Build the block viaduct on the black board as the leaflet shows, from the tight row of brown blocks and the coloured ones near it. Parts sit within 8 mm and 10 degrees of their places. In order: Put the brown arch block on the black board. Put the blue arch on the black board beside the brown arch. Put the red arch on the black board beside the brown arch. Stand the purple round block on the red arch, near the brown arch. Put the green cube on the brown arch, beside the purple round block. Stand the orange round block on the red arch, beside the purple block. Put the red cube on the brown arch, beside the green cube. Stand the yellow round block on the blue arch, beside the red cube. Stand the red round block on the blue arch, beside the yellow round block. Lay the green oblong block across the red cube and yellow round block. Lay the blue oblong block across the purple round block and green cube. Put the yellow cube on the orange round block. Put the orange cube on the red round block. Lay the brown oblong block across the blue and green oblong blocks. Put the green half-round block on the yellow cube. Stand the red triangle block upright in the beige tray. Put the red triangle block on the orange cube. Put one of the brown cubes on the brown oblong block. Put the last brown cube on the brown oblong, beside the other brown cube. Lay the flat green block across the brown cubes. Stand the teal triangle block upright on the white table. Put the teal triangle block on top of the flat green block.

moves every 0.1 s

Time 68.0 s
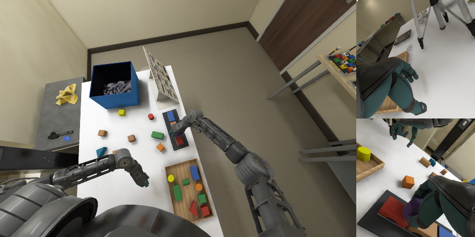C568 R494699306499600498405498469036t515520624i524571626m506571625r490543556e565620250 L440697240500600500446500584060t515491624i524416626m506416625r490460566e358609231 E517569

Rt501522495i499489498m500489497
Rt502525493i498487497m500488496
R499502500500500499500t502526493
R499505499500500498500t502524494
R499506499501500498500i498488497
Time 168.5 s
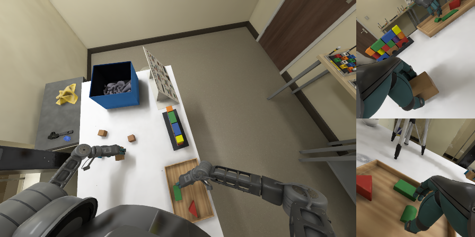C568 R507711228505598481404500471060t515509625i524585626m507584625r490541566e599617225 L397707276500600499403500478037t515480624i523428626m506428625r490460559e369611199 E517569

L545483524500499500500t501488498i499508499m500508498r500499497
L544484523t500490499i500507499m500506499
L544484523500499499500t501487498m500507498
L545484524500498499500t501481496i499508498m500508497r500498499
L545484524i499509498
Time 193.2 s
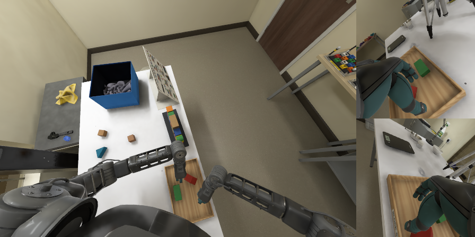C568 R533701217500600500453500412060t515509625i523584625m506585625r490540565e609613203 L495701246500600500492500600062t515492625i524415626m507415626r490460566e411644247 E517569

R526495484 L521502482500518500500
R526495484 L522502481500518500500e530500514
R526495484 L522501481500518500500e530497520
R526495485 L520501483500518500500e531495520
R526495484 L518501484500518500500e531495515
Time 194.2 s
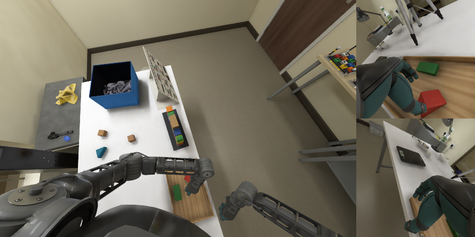C568 R559696201500600500453500412060t515509625i523584625m506585625r490540565e620591184 L513705231499600500546500589062t515492625i524415626m507415626r490460566e441641256 E517569

L503505497
hold
hold
hold
L502505507500499499500
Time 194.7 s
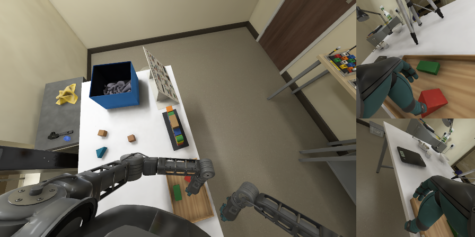C568 R559696200500600500453500412060t515509625i523584625m506585625r490540565e621590183 L513706230500600500546500589062t515492625i524415626m507415626r490460566e442641255 E517569

L503510512500498499500
L503515510
L502519504e506497504
L501519500e507496508
L500516501e506496509
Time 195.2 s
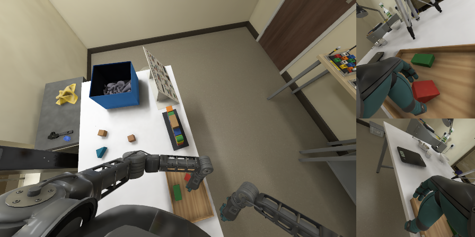C568 R559696201500600500453500412060t515509625i523584625m506585625r490540565e621590184 L514715234500600500544500590062t515492625i524415626m507415626r490460566e445640257 E517569

R500500500 L500509501e503497506
L500503500
hold
hold
Lt500495500i500505500m500506500
Lt500489500i500511500m500513500
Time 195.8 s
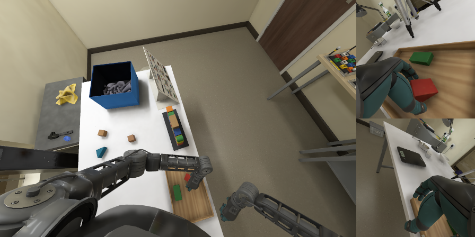C568 R559696200500600500453500412060t515509625i523584625m506585625r490540565e621590183 L514717234501600500544500590060t515491625i524416626m507417626r490460566e446639259 E517569

Lt500489500i500511500m500513500
Lt500490500m500506500
Lt500501500i500506500m500503500
Lt501486497i499508498m499509497r500500499
Lt503469491i498515496m499517494r500500497
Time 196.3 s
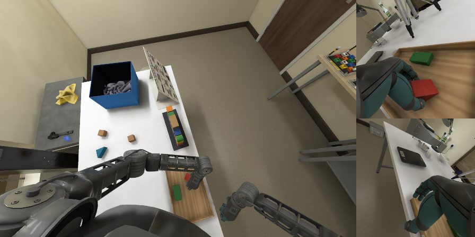C568 R559696200500600500453500412060t515509625i523584625m506585625r490540565e621590183 L514717234501600500544500590039t515482625i524428625m506429626r490460565e446639259 E517569

Lt504457484i498519494m499521491
L500498500t504460485m499519492r500500497
L500489500i498520495m499521492r500500497
L500478500t503465488i498518495m499520493
L500464500t502471491i498515496m500517494r500500497
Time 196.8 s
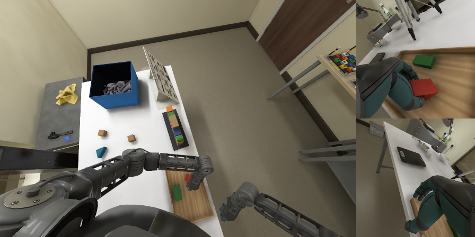C568 R559696200500600500453500412060t515509625i523584625m506585625r490540565e621590183 L514712234501600500544500590037t516480624i524428625m506429626r490460561e444639260 E517569

L499453499t501478495i499512498m500514496r500499497
L499448500t500484497i499509498m500511497e495495516
L500447500t500487498i500507499m499509498r500499498e500488528
L500447500500500501500t500490498i500505499m499507498r500499498e505481536
L499448501t500491498i500503499m500505498e507476538
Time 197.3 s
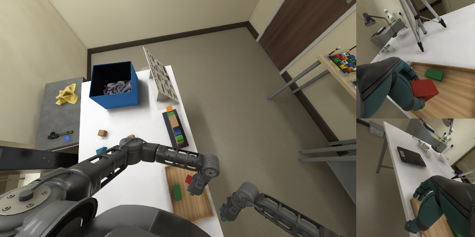C568 R559696200500600500453500412060t515509625i523584625m506585625r490540565e621590183 L514681234501600501544499590039t515483624i524429625m506429626r490458557e442634272 E517569

L496454506500498501500t500486498i499505499m500507498r499499499e502477533
L494464513500494501500t501478496i499508499m500510497e495480529
L493479520499488501500t502469492i498513497m499515495e485484525
L493491525499484500500t503467490i498516496m499517494
L491497528499482500500t502470492i498514496m499516494r500499500
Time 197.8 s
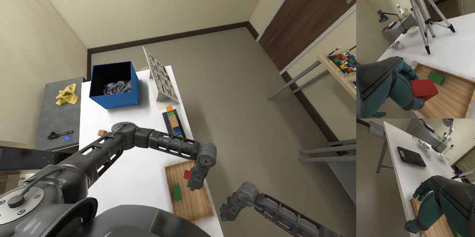C568 R559696200500600500453500412060t515509625i523584625m506585625r490540565e621590183 L512668242501600501529499596037t515481624i523429626m506429626r489458556e437625286 E517569

L490500530499481500500t502473493i499513497m499515495
L490501532500481500500t502476494i499511497m499514495
L490500532500481500500t501479495i499509498m500512496
L490500532500482500500t501482497i499508499m500510497
L490500532500482500500t501484497i500507499m500509497e473499498
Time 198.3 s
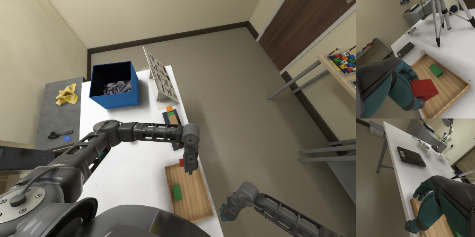C568 R559696200500600500453500412060t515509625i523584625m506585625r490540565e621590183 L506668261501600500490500599038t515482625i523429626m507429626r489457556e420624289 E517569

L490500532500481500500t501485497e474500495
L490500532500481500500t501486497i500506498m500508497
L490500532500482500500i499506499
L490500532500482500500t501482496i499507498m499509497
L490500532500481500500t502475494i499510498m499512496
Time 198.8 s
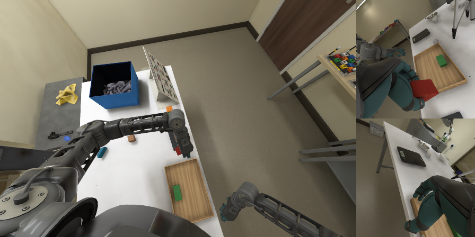C568 R559696200500600500453500412060t515509625i523584625m506585625r490540565e621590183 L500668279500600500455500590038t515482624i524429625m506429626r489457556e407622287 E517569

L489500532500481500500t502471492i498513497m499515495
L489500532500481500500t503469492i498514497m499516495
L490500532500482500500
L490500531500482500500t502471493i499513497m499515495
L490500531500481500500t502475494i499512497m500513495
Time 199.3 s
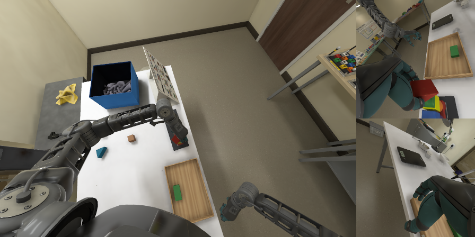C568 R559696200500600500453500412060t515509625i523584625m506585625r490540565e621590183 L494668296500600500427500568037t515481624i523429626m506429626r489457556e397619286 E517569

L490500532500481500500t501479496i499509498m500511496
L490500532501482500500t501483497i500507498m500510497
L490500532501482500500t501485497m500508497
L490500532500481500500t501486498i500505499m500507498
L490500532500481500500t501485497i499506499m500508497
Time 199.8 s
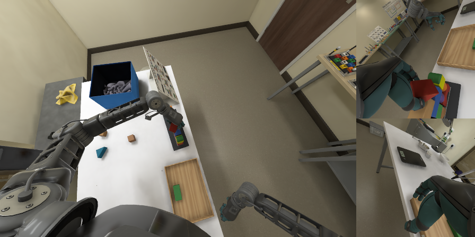C568 R559696200500600500453500412060t515509625i523584625m506585625r490540565e621590183 L489668314500600500408500538038t515482625i524429625m507429626r489457556e390617284 E517569

L490499532500481500500t501479495i499509498m499511496
L490500532500481500500t502477495i499510498m499512496
L490500532500482500500t502475494i499511498m499513496
L490500532500482500500t502473493i499512497m500514495
L490499532501481500500
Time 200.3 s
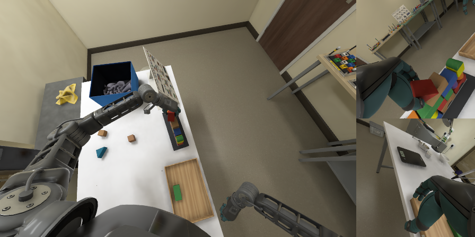C568 R559696200500600500453500412060t515509625i523584625m506585625r490540565e621590183 L484668332500600500400500503037t515482624i524429625m507429626r489457556e388616284 E517569

L489500531501481500500t502475494
L490500530500482500500
L492500525500482500500t502477495i498510498m499512496
L495502518500483500500t502478495i498509498
L495511515500489500500t502479495m499511496
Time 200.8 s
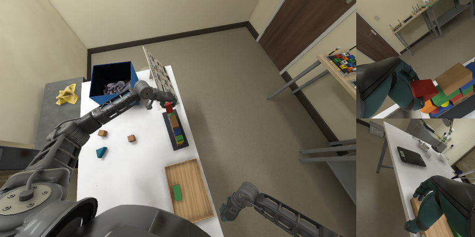C568 R559696200500600500453500412060t515509625i523584625m506585625r490540565e621590183 L479669345500600500404500471038t515482624i523429625m506429626r489457556e387615283 E517569

L495519516501495500500t501480496i499509498
L497520512m500511497
L499518504t501477495m500512496
L500511500
hold
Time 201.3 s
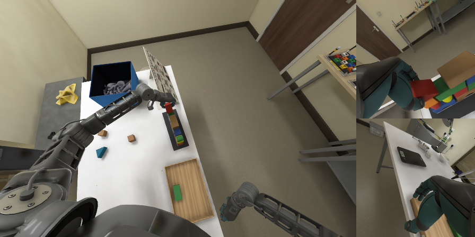C568 R559696200500600500453500412060t515509625i523584625m506585625r490540565e621590184 L478677349500600501405500468038t515482624i524429625m507429626r489457556e390618283 E517569

hold
Lt502478495
L500501500
L502505502
L504510504500501500500
L504511503
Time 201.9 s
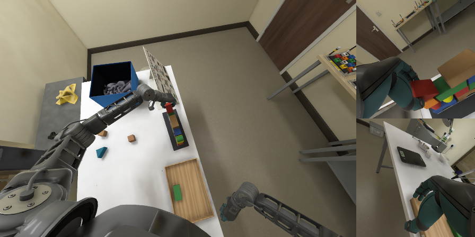C568 R559696200500600500453500412060t515509625i523584625m506585625r490540565e621590183 L479679350500600501405500469038t515482624i524429625m507429626r489457556e392619283 E517569

L502509501
L500508500
L499507500
hold
hold
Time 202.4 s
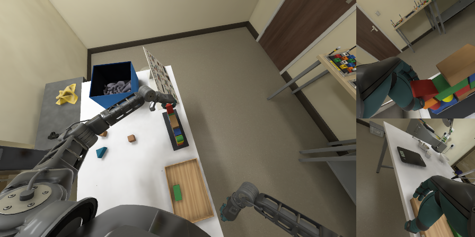C568 R559696200500600500453500412060t515509625i523584625m506585625r490540565e621590183 L479683350500600501405500469038t515482624i524429625m507429626r489457556e393620283 E517569

Lt502477495i499510498m499512496
hold
Lt501482496i499508498m499509497
Lt500494499i500503499m500503499
Lt500501500i500499500m500499500
Lt500503500i500497500m501497500
Lt500505500i500495500m500495500
L500501500t500512500i500486500m500485500r500502504
Lt500508500i500488500m500488500r501503506
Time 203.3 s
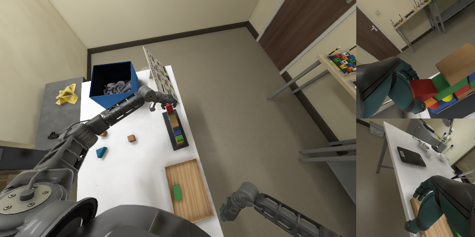C568 R559696200500600500453500412060t515509625i523584625m506585625r490540565e621590183 L479684350500600501405500469057t515491624i524419626m507419626r489458558e393620283 E517569

Lt500503500i500493500r501503507
Lm500499500r500501506
Lr500500504
L500498500
L500489500r500500501
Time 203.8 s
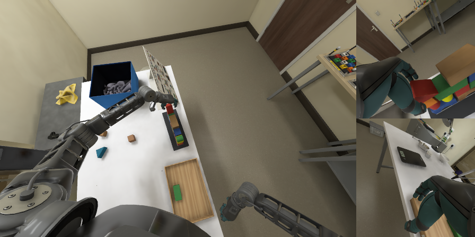C568 R559696200500600500453500412060t515509625i523584625m506585625r490540565e621590183 L479683350500600501405500469062t514491624i524415625m507415626r490460565e393620283 E517569

L499478499
L497464498
L492457494
L478468485498500499500e470482494
L463486476496499499500
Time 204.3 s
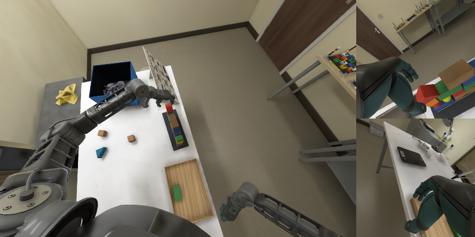C568 R559696201500600500453500412060t515509625i523584625m506585625r490540565e621590183 L472666345501600500405500469061t514491624i524415625m507415626r490460566e384613283 E517569

L456503472
L457513471497499499500
L459520472496499498500
L460523474496499498500
L460526475496498499500
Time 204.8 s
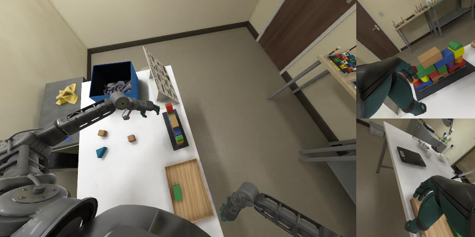C568 R559696200500600500453500412060t515509625i523584625m506585625r490540565e621590183 L449674330503600494406501467061t514491624i524415625m507415626r490460566e364603269 E517569

L461528475496499499500
L461528475496499499500
L461528475497499499500
L461528475497498499500
L461528475497498499500
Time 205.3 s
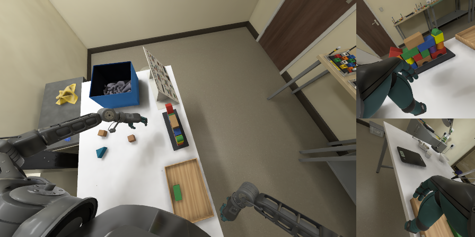C568 R559696200500600500453500412060t515509625i523584625m506585625r490540565e621590183 L428689316505599488407501464061t514491624i524415625m507415626r490460566e355593261 E517569

L461528475497499499500
L462528476497499499500
L465526478497499499500
L469524480497499499500e498503491
L478522486
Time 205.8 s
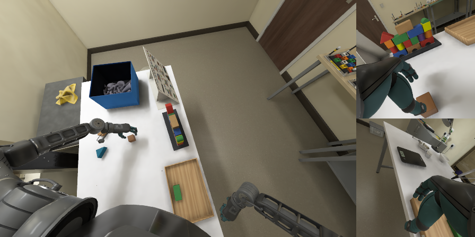C568 R559696200500600500453500412060t515509625i523584625m506585625r490540565e621590183 L409703304508598483407501463061t514491624i524415625m507415626r490460566e352591254 E517569

L488518492
L496510496
hold
hold
L500500500
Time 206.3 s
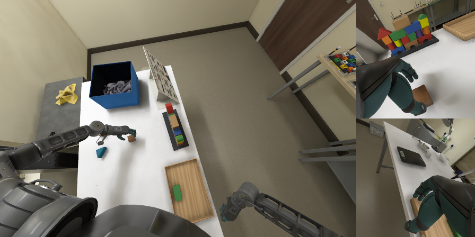C568 R559696200500600500453500412060t515509625i523584625m506585625r490540565e621590183 L407707303508598482407500463061t514491624i524415625m507415626r490460566e352594252 E517569

L500502500
L500507501
L499512502500501501500
L500515501
L500516501
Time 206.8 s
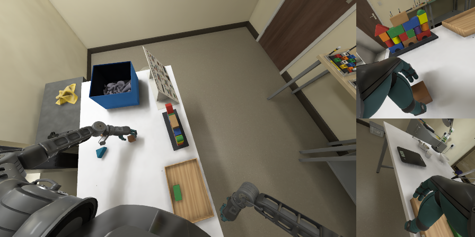C568 R559696200500600500453500412060t515509625i523584625m506585625r490540565e621590183 L407712303507598482407500463061t514491624i524415625m507415626r490460566e354599252 E517569

L500515500
L500512500
L500507501
hold
hold
hold
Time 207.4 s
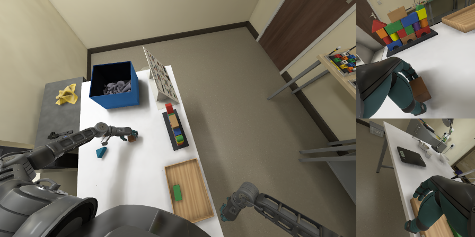C568 R559696200500600500453500412060t515509625i523584625m506585625r490540565e621590183 L407717303507598482407500463061t514491624i524415625m507415626r490460566e357604251 E517569

Lt501488500i500512500m499512500
hold
Lt500489500i500512500m500512499
Lt500497500
Lt500494499i499504499m500504499
